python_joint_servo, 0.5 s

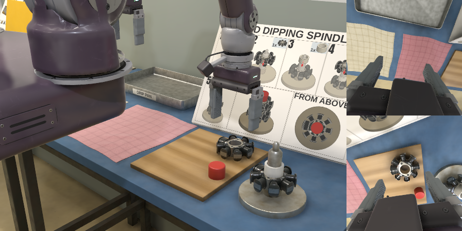R joints -5 41 31 83 0 25 6, 469 -156 100, -1 0 -100, -2 -100 0, 94. L joints 9 44 3 90 0 43 -9, 517 257 221, 0 0 -100, 0 -100 0, 94. Torso joints 778. Base. Camera -246 -645 466, 67 64 -38, 68 -73 -2
right.servo_j([-0.079, 0.722, 0.534, 1.457, 0.000, 0.437, 0.096])
right.gripper.move(0.094)
left.servo_j([0.148, 0.765, 0.052, 1.570, 0.001, 0.754, -0.149])
left.gripper.move(0.094)
torso.move(0.778)
base.move(0.000, 0.000, 0.000)

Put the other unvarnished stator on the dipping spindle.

right.servo_j([-0.075, 0.857, 0.550, 1.370, 0.000, 0.371, 0.092])
left.servo_j([0.149, 0.764, 0.053, 1.571, 0.001, 0.753, -0.149])
